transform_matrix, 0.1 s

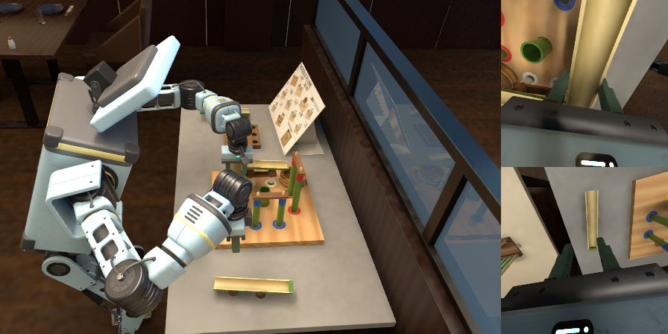R 415 -409 316, 7 5 -100, 13 99 6, 42. L 506 11 177, -2 0 -100, -99 14 2, 47. Base. Camera 245 -1124 1193, 21 74 -64, 97 -23 5
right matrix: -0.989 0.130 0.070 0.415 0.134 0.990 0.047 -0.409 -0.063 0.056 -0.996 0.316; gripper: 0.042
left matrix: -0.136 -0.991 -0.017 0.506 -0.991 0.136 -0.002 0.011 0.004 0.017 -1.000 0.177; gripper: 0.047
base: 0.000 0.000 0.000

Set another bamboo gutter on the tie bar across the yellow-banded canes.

left matrix: -0.136 -0.991 -0.016 0.506 -0.991 0.137 -0.002 0.011 0.004 0.016 -1.000 0.176; gripper: 0.037
